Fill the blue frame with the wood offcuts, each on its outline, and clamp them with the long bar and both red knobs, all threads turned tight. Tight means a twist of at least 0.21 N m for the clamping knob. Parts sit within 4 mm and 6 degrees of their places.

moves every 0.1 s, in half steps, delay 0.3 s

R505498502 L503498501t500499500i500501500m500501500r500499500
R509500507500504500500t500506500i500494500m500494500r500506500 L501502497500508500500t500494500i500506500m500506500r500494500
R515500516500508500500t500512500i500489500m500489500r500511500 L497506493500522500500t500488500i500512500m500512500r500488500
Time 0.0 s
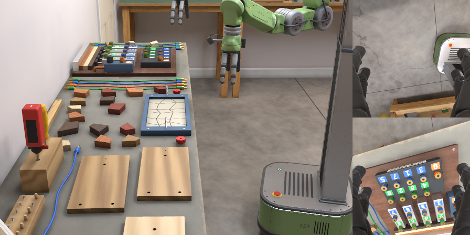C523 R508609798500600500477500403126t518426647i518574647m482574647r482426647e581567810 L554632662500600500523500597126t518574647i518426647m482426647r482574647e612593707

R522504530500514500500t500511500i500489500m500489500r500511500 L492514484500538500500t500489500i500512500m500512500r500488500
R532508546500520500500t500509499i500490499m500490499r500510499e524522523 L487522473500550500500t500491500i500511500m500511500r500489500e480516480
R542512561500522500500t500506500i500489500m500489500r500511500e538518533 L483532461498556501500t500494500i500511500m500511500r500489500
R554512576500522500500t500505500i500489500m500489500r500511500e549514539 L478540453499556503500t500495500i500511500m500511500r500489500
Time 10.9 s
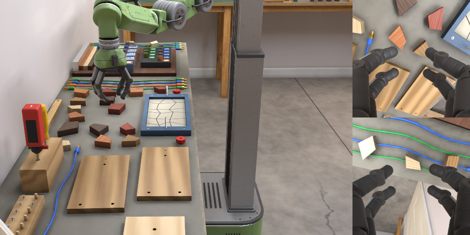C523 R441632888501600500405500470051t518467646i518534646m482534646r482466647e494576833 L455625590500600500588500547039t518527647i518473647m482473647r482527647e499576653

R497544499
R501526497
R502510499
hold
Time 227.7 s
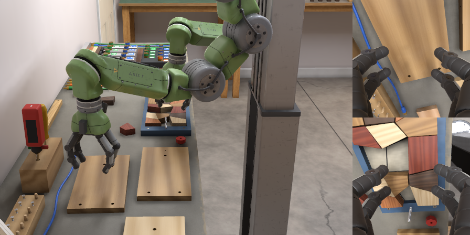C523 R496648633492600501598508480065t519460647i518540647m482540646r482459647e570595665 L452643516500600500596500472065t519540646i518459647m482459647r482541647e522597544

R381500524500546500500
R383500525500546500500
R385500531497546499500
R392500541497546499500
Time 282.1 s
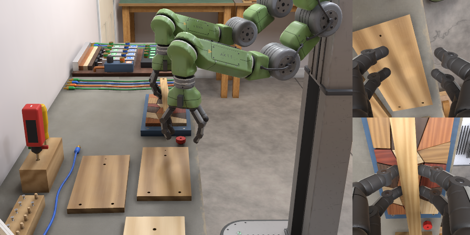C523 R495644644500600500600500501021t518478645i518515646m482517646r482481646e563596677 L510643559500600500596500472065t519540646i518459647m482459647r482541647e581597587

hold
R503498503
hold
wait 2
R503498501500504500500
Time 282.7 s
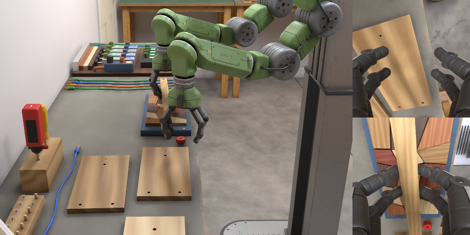C523 R495644644500600500600500501021t518478645i518515646m482517646r482481646e563596677 L510643559500600500596500472065t519540646i518459647m482459647r482541647e581597587

R505500502500506500500
R506502504500508500500
R506502504501508502500
hold
hold
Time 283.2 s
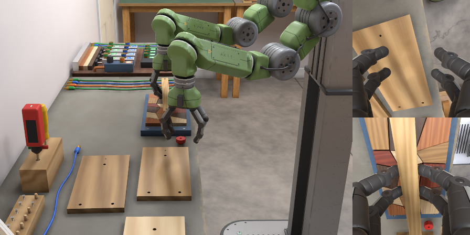C523 R495644645500600500600500497021t518478645i518515646m482517646r482481646e564596677 L510643559500600500596500472065t519540646i518459647m482459647r482541647e581597587

hold
R502502499
R502504499
R503506501
R503508501
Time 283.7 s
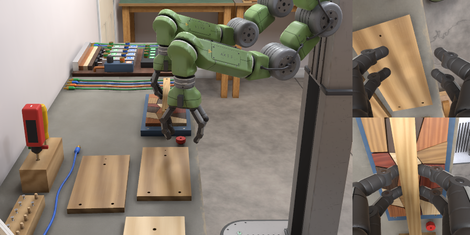C523 R496644645499600500600501495021t518478645i518515646m482517646r482481646e564597678 L510643559500600500596500472065t519540646i518459647m482459647r482541647e581597587

R503508501
R503508501
R501510502
R501512502
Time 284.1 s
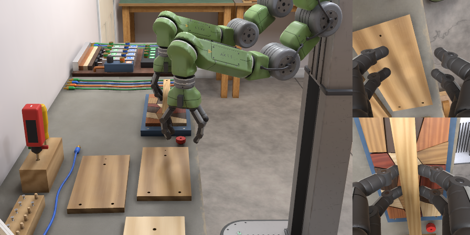C523 R496646645500600501600500495021t518478645i518515646m482517646r482481646e564597678 L510643559500600500596500472065t519540646i518459647m482459647r482541647e581597587

R503514501
R503518501
R503518501
R503516501
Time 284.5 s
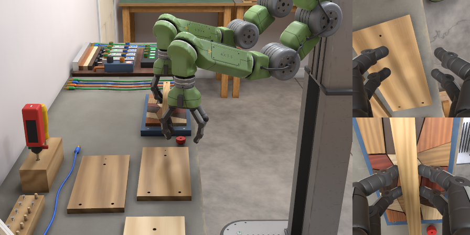C523 R496649645500600500600500495021t518478645i518515646m482517646r482481646e565599678 L510643559500600500596500472065t519540646i518459647m482459647r482541647e581597587

R501512502
R501508502
R503504501
hold
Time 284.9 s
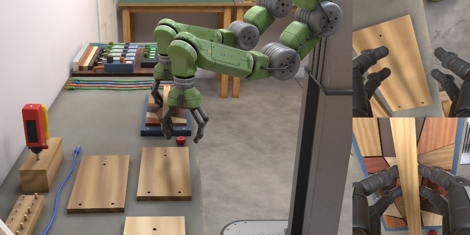C523 R496653645500600500600500495021t518478645i518515646m482517646r482481646e565600678 L510643559500600500596500472065t519540646i518459647m482459647r482541647e581597587

hold
Rt500504499i500491497m500490497r500512496 L493498505500484500500t500494501i500506500m500505500r500494500
Rt500500501i500499500m500499500r500501500 L482500509500466500500t500489501i500511500m500511500r500489500
Rt500499500i500501500m500501500r500499500 L465500515500452500500t500488500i500512500m500512500r500488500
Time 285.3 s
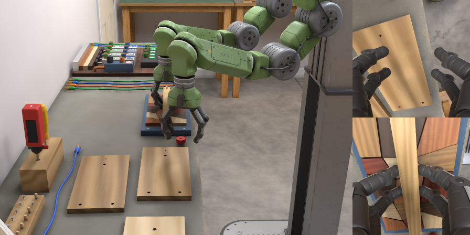C523 R496654645499600500600501495021t518478645i518515646m482517646r482481646e565600678 L510643559500600500596500472065t519540646i518459647m482459647r482541647e581597587

Rt500499500i500502500m500502500r500499500 L452500525500442500500t500488500i500512500m500512500r500488500
Rt500498500i500502500m500502500r500499500 L439502536500436500500t500494500i500506500m500506500r500495500
Rt500497500i500503500m500502500r500498500 L439502549501436502500t500495500i500506500m500506500r500494500
Ri500503500m500503500r500496500 L475502569499436503500t500497499i500505499m500505499r500495499
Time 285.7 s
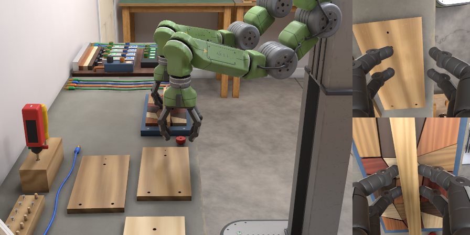C523 R496654645499600500600501495024t518476646i518517646m482519647r482479647e565600678 L504644562500600500600500499043t519529647i518470647m482469647r482530647e575594586

R503498501t500500499 L519502585499434503500t500493498i500510497m500510497r500490497
R503492503t500502500m500503500r500495501 L550506581501434502500t500499499i500502499m500502499r500498499
R503482503 L560510569503438501500t500501501i500499501m500499501r500501501e559500514
R503468501i500504500m500505500r500497500 L551518551502452499500e548506508
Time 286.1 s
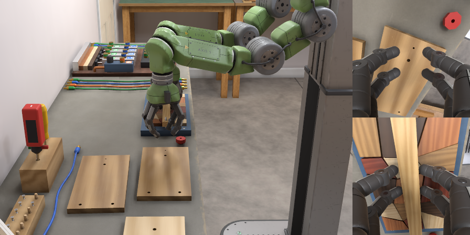C523 R495654645500600500600500495030t518474646i518520646m482521646r482477646e565600678 L497645577500600499586500552026t519521646i518479646m482478646r482521646e573591588

R503462501t500499501i500506501 L534528532502468499500i500498501m500498501
R502468516500490500500t500498501 L515528516502482499500
R505476541499476498500 L506522504
R511482575499466498500i500502500 L503510501500500500500
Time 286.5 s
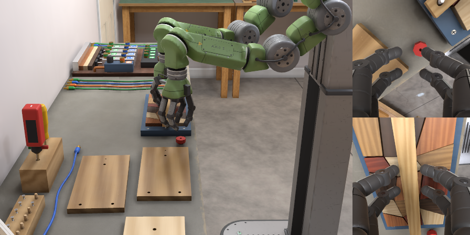C523 R496648645499600500600501495032t518475646i518523646m482526647r482473647e565598678 L507649588500600500562500579028t519522647i518478647m482478647r482522647e584592590

R518486602500458500500t500499500
R522490614500456500500
R521494616502454499500
R519498617502454499500
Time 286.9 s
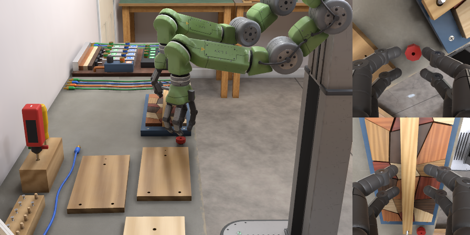C523 R498644660500600500598500519037t518474647i518527647m482527647r482473646e570596683 L508652588500600500559500581028t519522647i518478647m482477647r482522647e585593590

R517500613502454499500 L500500500
R517504607503454501500
R515510597503456501500
R514524570502466499500
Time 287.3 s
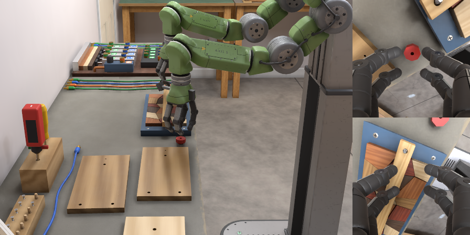C523 R502643684500600499586500551038t518473647i518527647m482527647r482473646e578594689 L508652589500600500559500580028t519522647i518478647m482477647r482522647e585593590

R509538541502476499500
R505536519
R502524506
R500512500
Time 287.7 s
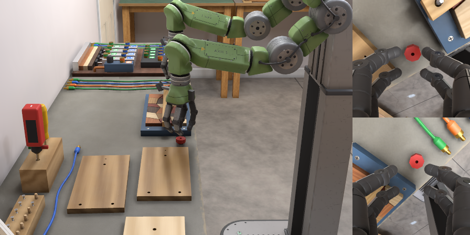C523 R504647699500600499571500570038t518473647i518527647m482527647r482473646e580594690 L508652589500600500559500580028t519522647i518478647m482477647r482522647e585593590

hold
hold
hold
hold
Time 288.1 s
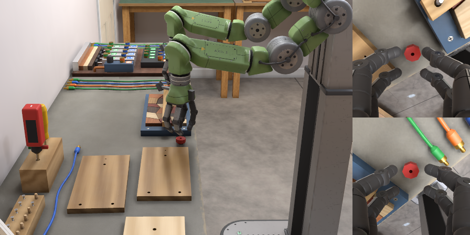C523 R504652701500600500569500572038t518473647i518527647m482527647r482473646e580595690 L508652589500600500559500580028t519522647i518478647m482477647r482522647e585593590

hold
R502498499 L503498501
hold
L503498501
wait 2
R502512499500498500500t500504500i500496500m500495500r500505500 L503500501500484500500
R502526499t500504499i500494499m500494499r500505499 L503502501500466500500
R502536499t500502500i500498500m500498500r500501500 L502506499500450500500
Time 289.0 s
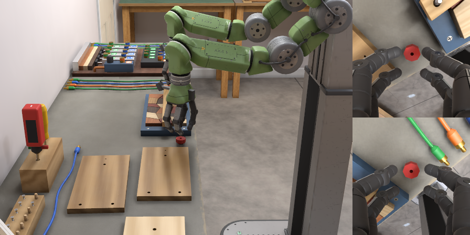C523 R504651701500600500569500572038t518473647i518527647m482527647r482473646e580595690 L508652589500600500559500580028t519522647i518478647m482477647r482522647e585593590

R502538499t500502500i500497500m500498500r500502500 L502508499500438500500
R502530499t500507499i500491498m500491498r500509498 L503510501500434500500
R503520501t500501500i500497500m500497500r500502500 L503508501499438503500
R503510501i500502501m500501501r500499501 L503508501499450503500
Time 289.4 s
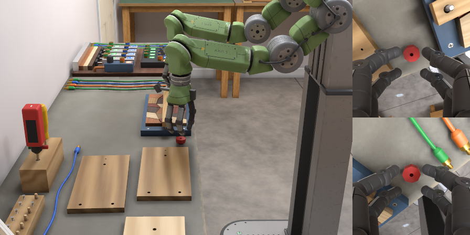C523 R504658700501600500569500573031t518476646i518523646m482523646r482476646e580597690 L508653589500600500534500594028t519522647i518478647m482477647r482522647e585592590

Ri500505501 L503506501500466500500
L503510501500482500500
Ri500501500 L502518499
Rm500501500 L502522499
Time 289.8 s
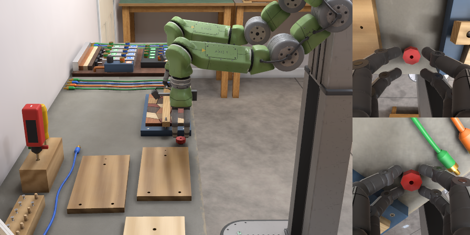C523 R504662701500600500569500573027t518478646i518521647m482521647r482478647e580598690 L508655589500600500491500600028t519522647i518478647m482477647r482522647e585591590

L502522499
L502518499
L502514499
L502508499
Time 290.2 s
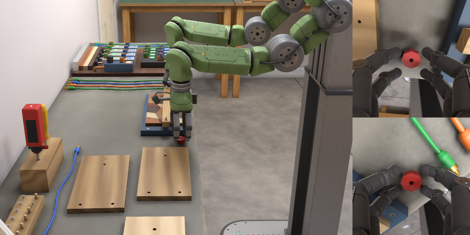C523 R504662701500600500569500573029t518478646i518523647m482522647r482478647e580598690 L508659589500600500488500599028t519522647i518478647m482477647r482522647e585592590

hold
hold
Rt500504500i500495500m500494500r500505500 Lt500494500i500505500m500506500r500495500
hold
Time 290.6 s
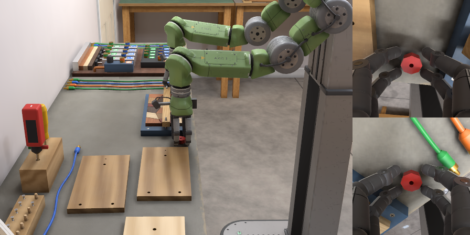C523 R504661701500600500569500573029t518478646i518522647m482522647r482478647e580598690 L508661589500600500488500599028t519522647i518478647m482477647r482522647e585593590

Rt500504501i500495500m500494500r500506500 Lt500494500i500505500m500506500r500495500
Rt500504501i500495500m500494500r500506500 Lt500494500i500506500m500506500r500495500
Rt500505500i500495500m500494500r500506500 Lt500494500i500505500m500506500r500495500
Rt500506500i500495500m500494500r500506500 Lt500495500i500506500m500506500r500495500
Rt500506500i500495500r500505500 Li500505500r500494500
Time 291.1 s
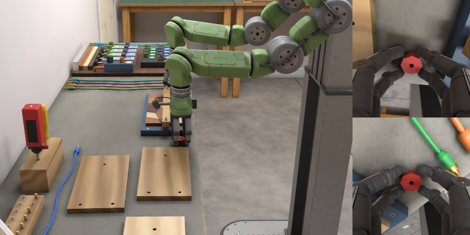C523 R504661701500600500569500573020t518482647i518518647m482517647r482483647e580598690 L508661589500600500488500599017t519516647i518483647m482483647r482518647e585593590

Rt500504499i500495498m500495498r500505498 Lt499495498i500505498m500506498r500495498
Rt500508496i500488495m500487495r500512495 Lt499491496i500511495m500513494r500489495
Rt500512494i500483492m500482492r500517492 Lt499490495i500513494m500515493r500487494
R502494499i500484493r500516493 L503496501t500493497i500510496m500512495r500490496
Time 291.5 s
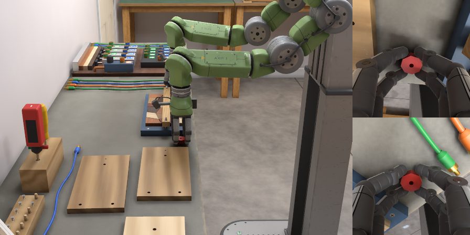C523 R504661701500600500569500573009t519488647i518513647m482512647r482488647e580598690 L508661589500600500488500599007t519511647i518488647m482488648r482512647e585593590

R502486499m500487493 L503488501
R502476499 L502476499m500508497
R502466499i500488495m500490495 L502464499i500508497m500507497
R502460499t498507497m500492496r500512494 L502458499t499495498i500507497r500493497
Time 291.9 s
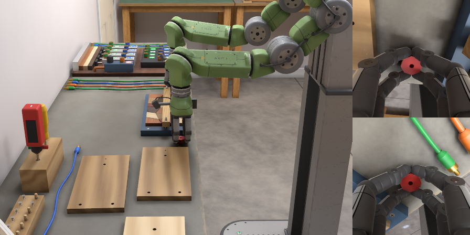C523 R504661701500600500569500573000t520493645i518508645m482504644r482493645e581598690 L508661589500600500488500599000t520507646i518492645m482493645r482509645e585592590

R503458501500498500500 L501458502t499496499i500506498m500505498r500494498e498492501
R497450493500490500500e498492501 L495450508500504500500t499497499r500495498e489490500
R490438480500472500500t498506497i500489495m500493497r500511495 L485438523500508500500i500505498m500504498
R479446463499452498500t498506498i500490496r500510496 L472446539500514500500t499498499i500504499m500502499r500497499
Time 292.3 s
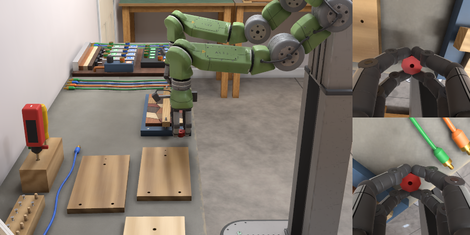C523 R504652701500600500568500573000t520493645i518508645m482503644r482493645e581595690 L508652589500600500488500599000t520507646i518492645m482494645r482509645e585590590

R470468445499436498500t498505498m500494498 L461468555502518499500t499499499i500502499m500501500r500498500
R466488440500428500500 L460488558501520497500m500501500r500499500
R473496446500426500500i500491497m500495498r500508496 L465496548500522500500t499500500i500501500m500500501r500499500
R481498462498436501500t498504498i500493497m500496498r500507497 L475498535500520500500m500501500
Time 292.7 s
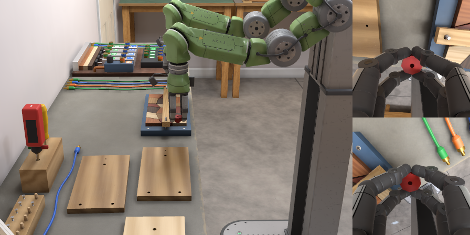C523 R500642693500600500541500591000t520493645i518508645m482504644r482493646e576592690 L502642597499600500498500600001t520508646i518491646m482493645r482510646e579586591

R489498476498452501500t498503499i500494498m500498499r500505498 L486498525501514502500t499498499i500503499m500502499r500498499
R497498486498472501500t498502499i500495498m500499499r500504498 L494498513501508502500t499499499i500502499m500501499
R502496495499488503500i500496499m500499500r500504499 Li500501499r500499499
R502498499t499501500m500499500r500503499 L503498501
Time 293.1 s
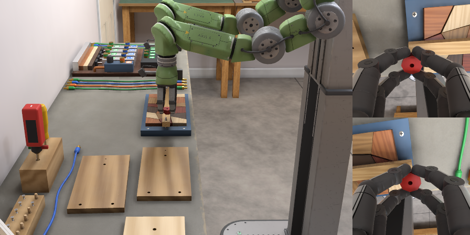C523 R495642685500600500499500600000t520492645i518509646m482504644r482493646e571589688 L496642605500600499511501599002t520508646i518491646m482493646r482510646e572586593

Ri500497499m500500501e497484499 Lt499497499i500504498m500504498r500496498
Lt499495498i500508497m500507497r500492497
Rm500501500r500502499 Lt499493497i500510496m500509496r500490496
Rt498501500i500498500m500502501r500501500
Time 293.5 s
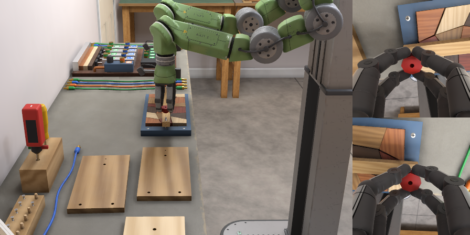C523 R495642683500600500490500599001t520492646i518509646m482505645r482493646e571589688 L496642606500600500513500599001t520508646i518491646m482493645r482510646e572586593

R503500501500488500500t498500500i500499500 L502500499500486500500t499494498i500509497m500508497r500491497
R503504501500464500500m500503501r500500499 L502504499502460499500t499495498i500508497m500507497r500492497
R502508499500448500500 L502508499502442499500
R500510500500442500500r500499500 L504510499500438500500t499497499i500505498m500505498r500495498
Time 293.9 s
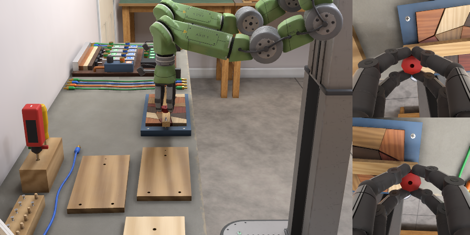C523 R494642683500600500489500599001t520492646i518509646m482505645r482492646e571588688 L496642606500600500512500599000t520507645i518492645m482494645r482509645e572586593

R501510502500454500500 L501510497500452500500t499498499i500504499m500503499r500496499
R503508501500478500500 L502512499500476500500t499499499i500503499m500502499r500497499e500508500
R502508499e500498500 L502510499i500502499m500501499r500498499
R502508499t499500500e500494500 L503508501t499499500i500501500m500501500r500499500
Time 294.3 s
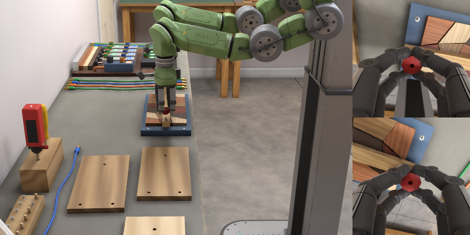C523 R494644684500600500453500588002t520492646i518509647m482505645r482492646e571587688 L496644606500600500472500596000t520508646i518492646m482493645r482509646e572584593

R502506499 L503504501i500502499r500498499
R503508501 L502506499t499496499i500505498m500505499r500495498
R500504500 L502506499t499497498i500504498m500504498r500496498
R502506499 L502508499t499498499i500503499m500502499r500497499
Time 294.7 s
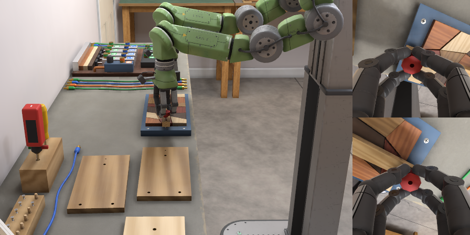C523 R494646684500600500448500586002t520492646i518509646m482506645r482492646e571587688 L496646606500600500466500594001t520508646i518491646m482493646r482510646e572585593

R502506499 L502508499t499499500i500502500m500501500r500498500
Rm500502501 L500502500
Li500503499m500502499r500498499
Li500502499m500501499r500498499
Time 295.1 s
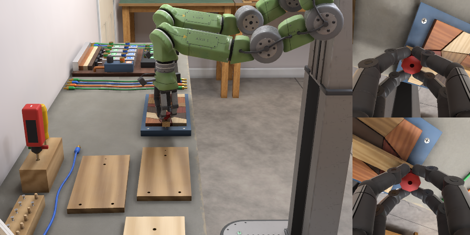C523 R495647684500600500449500586002t520491646i518509646m482507645r482491646e571588688 L496648606500600500466500594000t520508646i518491646m482493646r482509646e572586593

Lt499500499r500499499
R502502499500524500500 L500502500500524500500t499500500i500501500m500500501r500499500
R501500497500568500500e502502499 L501500502500570500500e500516500
R501500497500602500500 L501500502500602500500t499499500i500503499m500502500r500497500
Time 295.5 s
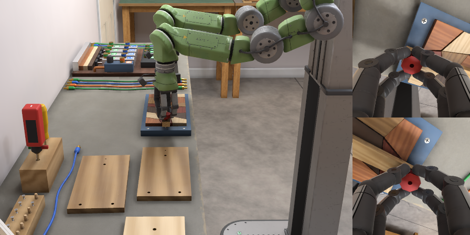C523 R495647684500600500450500587002t520491646i518509646m482507646r482491646e571588688 L496648606500600500468500595001t520508646i518491646m482492645r482510646e572586593

R501500497500612500500 L501500502500612500500i500503499r500498499
R501500497500614500500 L501500502500614500500i500502499m500501499
R499500498500612500500 L501500502500612500500t499500500r500499500
R500500500500612500500 L501500502500612500500t499501500
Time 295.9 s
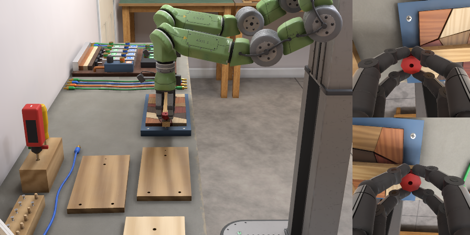C523 R495647683500600500521500598002t520492646i518510647m482508646r482492646e572589688 L496647606500600500540500592001t520507646i518490646m482492646r482509646e571589593

R500500500500614500500 L501500502500612500500i500501500m500501500r500499500
R500500500500614500500 L501500502500612500500m500500501r500500499
R500500500500614500500 L503500501500614500500
R500500500500614500500 L503500501500614500500
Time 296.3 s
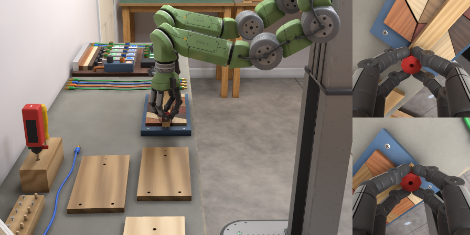C523 R495647683500600500586500550002t520492646i518510647m482508646r482492646e571593688 L496647606500600500595500532002t520508646i518490646m482492646r482509646e571592593

R501500502500614500500 L503500501500612500500r500500501
R501500502500614500500 L503500501499612498500m500499500
R501500502500614500500 L503500501499612498500
R501500502500614500500 L502500499500612500500
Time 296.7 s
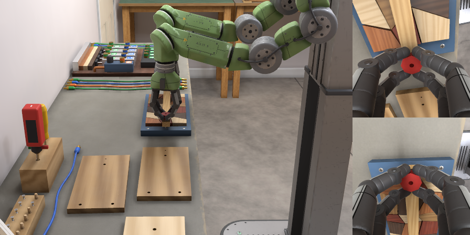C523 R495647683500600500598500479002t520492646i518510647m482508646r482492646e571596688 L496647606499600500592501460002t520508646i518490647m482492646r482510646e571594593

R501500502500614500500 L502500499500612500500
R501500502500612500500 L502500499500612500500
R503500501500612500500 L502500499498612501500
R503500501500612500500 L502500499498612501500
